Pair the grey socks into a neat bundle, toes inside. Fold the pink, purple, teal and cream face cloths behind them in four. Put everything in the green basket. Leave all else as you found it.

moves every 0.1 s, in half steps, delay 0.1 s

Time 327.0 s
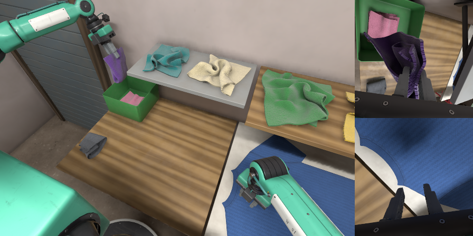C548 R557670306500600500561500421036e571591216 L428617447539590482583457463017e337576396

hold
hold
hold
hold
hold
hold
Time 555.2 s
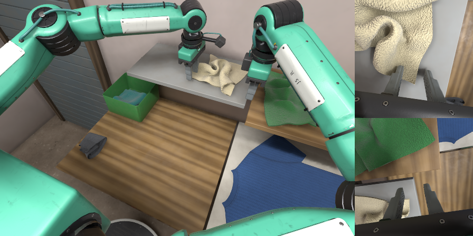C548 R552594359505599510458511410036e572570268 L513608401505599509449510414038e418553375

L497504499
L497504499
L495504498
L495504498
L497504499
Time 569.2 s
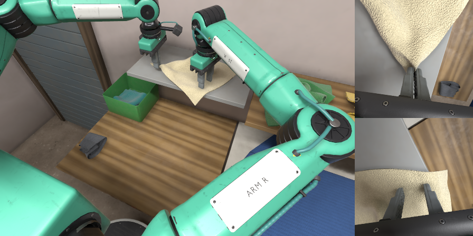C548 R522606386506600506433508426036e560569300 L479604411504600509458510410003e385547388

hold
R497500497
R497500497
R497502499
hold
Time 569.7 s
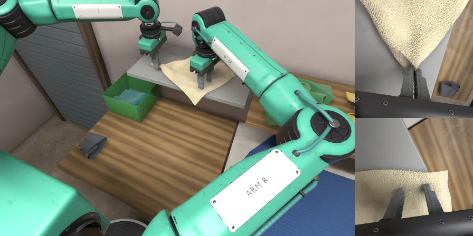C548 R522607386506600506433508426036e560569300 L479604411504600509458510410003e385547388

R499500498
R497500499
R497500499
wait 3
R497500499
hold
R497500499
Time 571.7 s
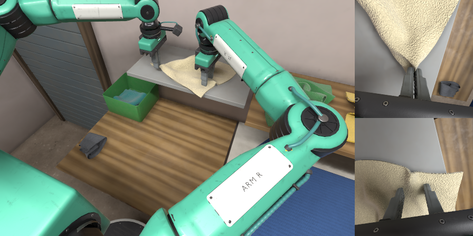C548 R525608393505600507446508417036e558570303 L479604411504600509458510410003e385547388

R511500530499486498500
R513498534500486500500
R513498534502488499500
R512500532502490499500
R508500523
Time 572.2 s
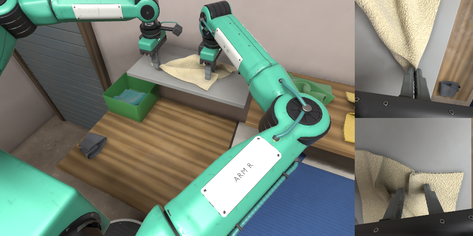C548 R528608402504600508456509411036e554570309 L479605411504600509458510410003e385547388

R504498514502496499500
R501498508
hold
hold
hold
R497494499
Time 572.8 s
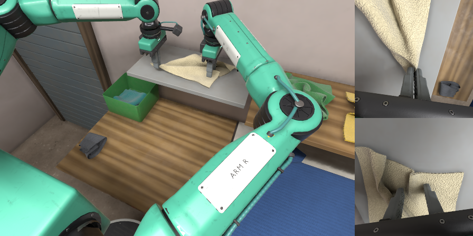C548 R529608405504600508458509409036e552570311 L479604411504600509458510410003e385547388

R497488499
R498480496
R498472495
R494472492502502499500
R492476488502504499500
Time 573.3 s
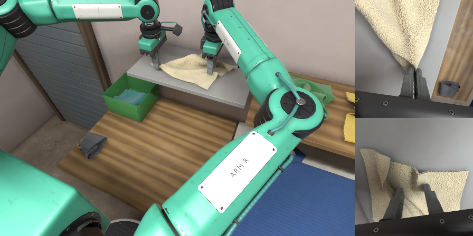C548 R529603405504600508458509410036e551569311 L479604411504600509458510410003e385547388

R494484481502506499500
R490490474502506499500
R487494466500506500500
R487494462500508500500
R484496461500508500500
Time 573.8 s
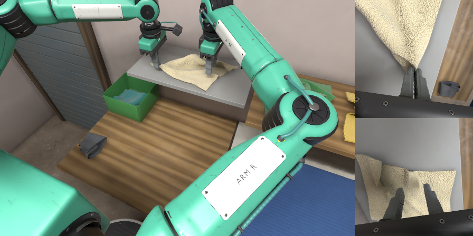C548 R527600398505599509453511412036e554567307 L479604411504600509458510410003e385547388

R486498465500506500500
R488504468498506501500
R489510472498506501500
R491516475500504500500
R494518481
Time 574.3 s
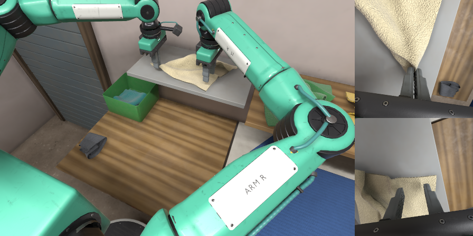C548 R525602389506599509448510415036e558568301 L479604411504600509458510410003e385547388

R494514487500502500500
R494508492
hold
hold
hold
R496498495
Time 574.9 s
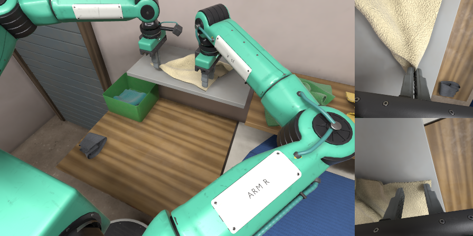C548 R524605387506599509447511416036e560570299 L479604411504600509458510410003e385547388

R495498494500502500500
R494496492500504500500
R491496489500504500500
R490496487500506500500
R490498487500508500500
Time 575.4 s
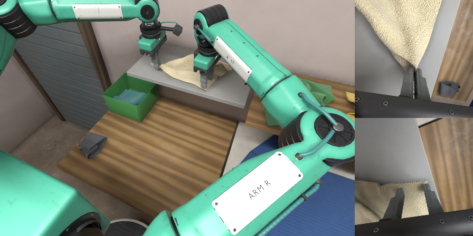C548 R523605385506599509445510417036e561570298 L479604411504600509458510410003e385547388

R490498487500506500500
R491500491500504500500
R493504494
R495508494500502500500
R496506495
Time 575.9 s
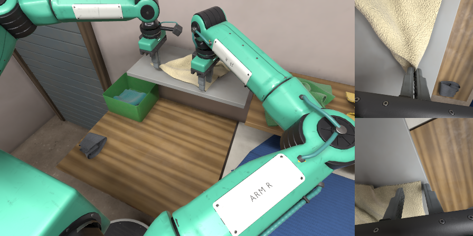C548 R522606383506599508441510420036e561570297 L479604411504600509458510410003e385547388

R497504497
hold
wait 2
R496498500
R495498502
R495500502
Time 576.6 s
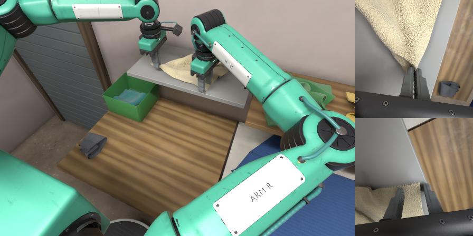C548 R521607383506599508441510420036e562571297 L479604411504600509458510410003e385547388

R495500502500498500500
hold
hold
hold
R497500499
R497502499
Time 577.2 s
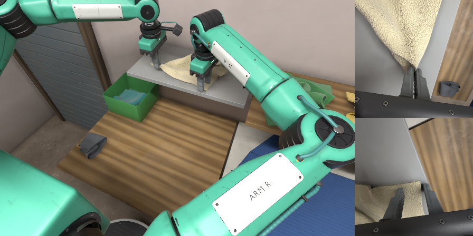C548 R521607384506599508441510420036e561571298 L479604411504600509458510410003e385547388

R497504499
R497504499
R497504499
R497506499
R497506499500500500503
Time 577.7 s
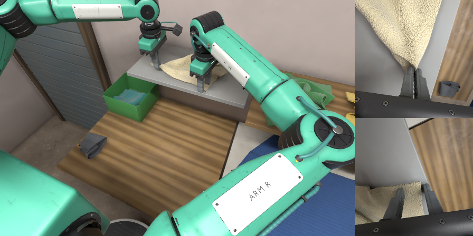C548 R521609384506599508441510420036e561571298 L479604411504600509458510410003e385547388

R499506498500500500503
hold
R497506497
hold
hold
R497504497
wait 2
R497504497500500500494
hold
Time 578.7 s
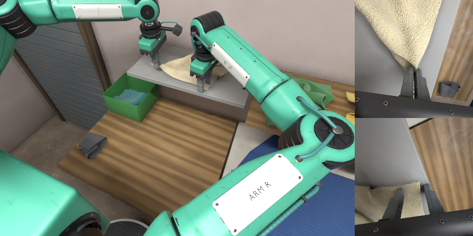C548 R521609384506599508441510420038e561571298 L479605411504600509458510410003e385547388

hold
hold
R499506498499500498493
hold
R497504499
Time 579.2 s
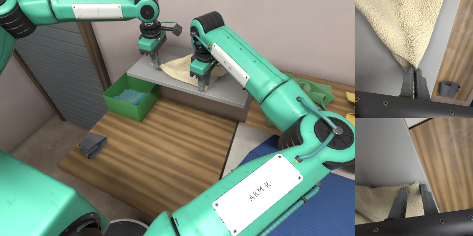C548 R521609384506599508441510420025e561571298 L479604411504600509458510410003e385547388

R497504499500500500500
R497504499500500500494
hold
hold
hold
R499506498500500500493
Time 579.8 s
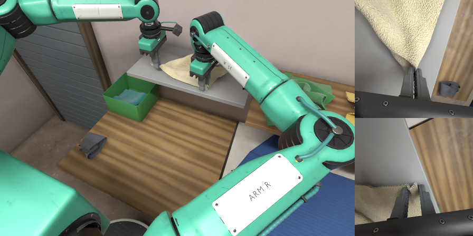C548 R521609384506599509441510420020e561571298 L479604411504600509458510410003e385547388

hold
R497504497
hold
R497506497498500501493
R497506497498500501493
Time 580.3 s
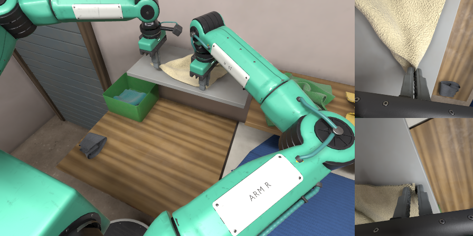C548 R521609384506599509441511420006e561571298 L479604411504600509458510410003e385547388

hold
R497504497
hold
R497506497500500500490
hold
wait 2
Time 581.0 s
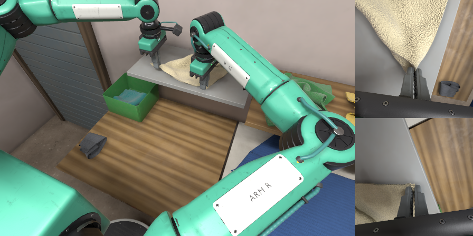C548 R521609384506599509441511420005e561571298 L479604411504600509458510410003e385547388

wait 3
R497496499497498499500 L497496497502500499500
R497486497497496499500 L494490496
R496468495501492497500 L490484492504498498500
R494454492504488498500 L486480484504498498500
R490456487504486498500 L483478477504500498500
R488468483501486497500 L480482472505500498500
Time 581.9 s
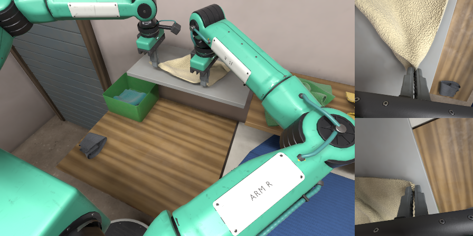C548 R521603383507599510446512417005e561569297 L478602409505599511459512410003e382545388

R486482478501488497500 L475490463
R482490471504490498500 L471494456502500499500e474484496
R478492462504490498500 L470494448502500499500e473480495
R477492453502492499500 L467494442502500499500e472484495
R474496452502492499500 L467496442502500499500e474488496
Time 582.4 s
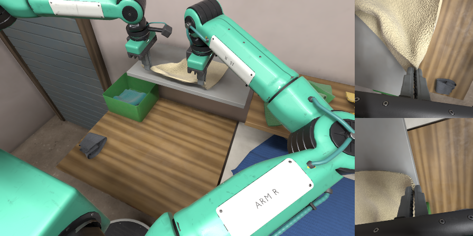C548 R517598376507599514456515412005e563567293 L472599399507599515459516410003e375539386

R473500455500494500500 L467500447e477492497
R470504454498496501500 L468504449e480492496
R471508451 L468510449
R471512450498500501500 L470514448496500502500
R468516449496500502500 L470518448
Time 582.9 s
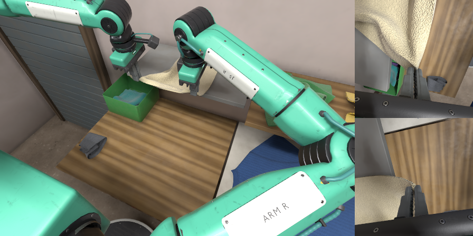C548 R510599364507599514459516410005e566568287 L464600384507599515459517410003e367536385

R468520449 L469522450
R469524450496500502500e507504486 L471524451496498502500e491498500
R469526450495500502500 L472526453495498502500
R470526452493500503500 L470528454495500502500
R470532452493498503500 L470534452493500503500
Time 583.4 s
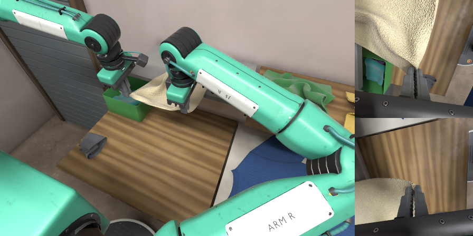C548 R502605350506599511459513410005e568569283 L456606371506599512460514410003e364536385

R470536452491498504500 L470538452491500504500
R475540459491500504500 L475540459489500505500e504514509
R480542470493500503500 L480542472491500504500
R491542489500500500500 L491542491500500500500
R502540510507500497500 L502540510509500496500
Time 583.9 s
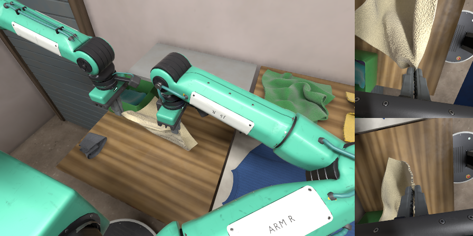C548 R496616339503600504459505409005e569574282 L450617360502600505459505409003e363539387

R511536524513500494500 L511536524513500494500
R514532531515500493500 L513530529515500493500
R512522526511498495500 L511522528511500495500
R506512517 L506512519507500497500
R501504508504500498500 L501504508
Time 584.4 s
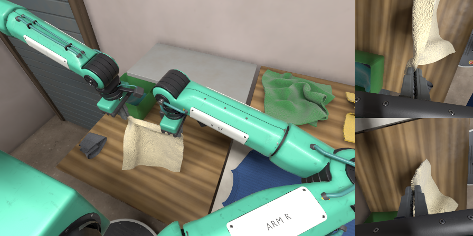C548 R499626345506599513460515410005e570579282 L452627366506599514459516410003e366542389

hold
hold
hold
hold
hold
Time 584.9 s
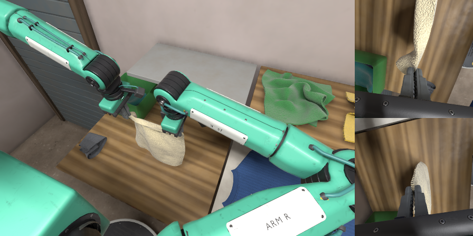C548 R499626346507599515460516410005e570579282 L453628367507598516459517410003e367543389

hold
L499498498
hold
hold
hold
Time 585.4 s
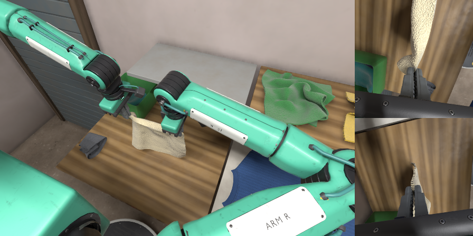C548 R499626346507599515460516410005e570579282 L453628367507598516459517410003e367543389

hold
hold
hold
hold
hold
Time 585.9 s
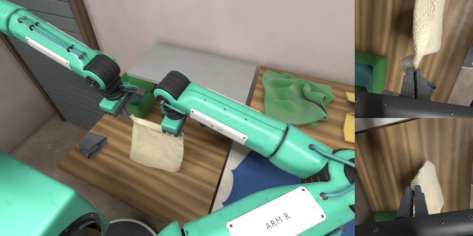C548 R499626346507599515460516410005e570579282 L453628367507598516459517410003e367543389

hold
hold
hold
hold
hold
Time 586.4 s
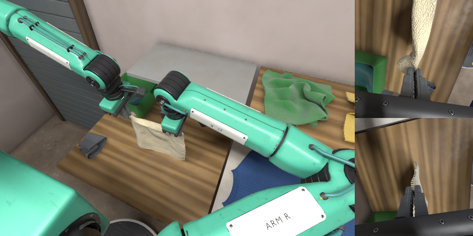C548 R499626346507599515460516410005e570579282 L453628367507598516459517410003e367543389

hold
hold
hold
hold
hold
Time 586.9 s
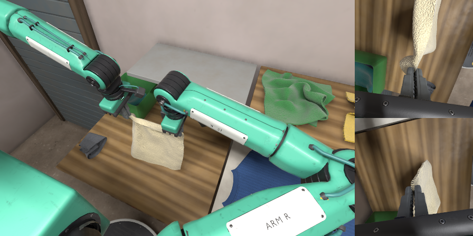C548 R499626346507599515460516410005e570579282 L453628367507598516459517410003e367543389

hold
hold
hold
hold
hold
